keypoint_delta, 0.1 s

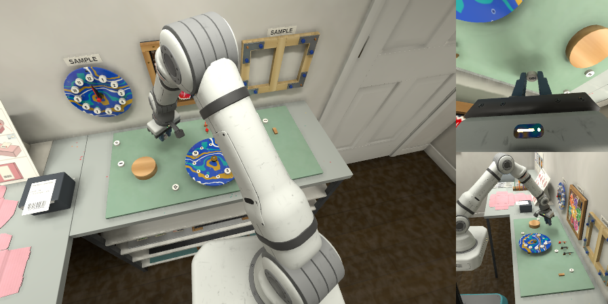R -247 663 574, -23 95 20, -66 0 -75, 23. Base. Head -7 53. Camera 748, 0 80 60, 100 0 0

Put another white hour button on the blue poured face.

R556501469472500472510500500 E500500
